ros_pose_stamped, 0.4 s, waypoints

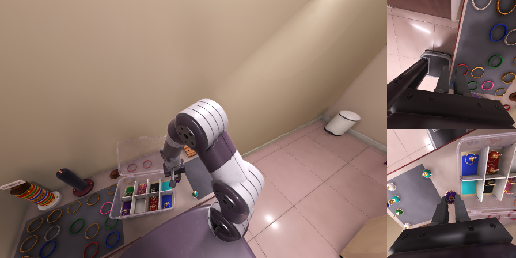R 323 -92 977, 0 -2 -100, 20 98 -2, 19. L 181 399 990, -1 -1 -100, 100 0 -1, 16. Base. Camera 14 -35 1617, 64 -32 -70, -44 -90 0
right_pose: {position: {x: 0.3233, y: -0.0925, z: 0.9774}, orientation: {x: 0.099, y: 0.995, z: -0.010, w: 0.003}}
right_gripper: {position: 0.0194}
left_pose: {position: {x: 0.1811, y: 0.3986, z: 0.9896}, orientation: {x: 0.706, y: 0.708, z: -0.005, w: 0.000}}
left_gripper: {position: 0.0159}
base: {forward: 0.0000, left: 0.0000, turn_left: 0.000}

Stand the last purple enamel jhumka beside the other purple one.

right_pose: {position: {x: 0.3424, y: 0.0593, z: 0.9781}, orientation: {x: 0.129, y: 0.992, z: -0.001, w: 0.001}}
right_gripper: {position: 0.0000}
left_pose: {position: {x: 0.1810, y: 0.3991, z: 0.9894}, orientation: {x: 0.706, y: 0.708, z: -0.005, w: 0.002}}
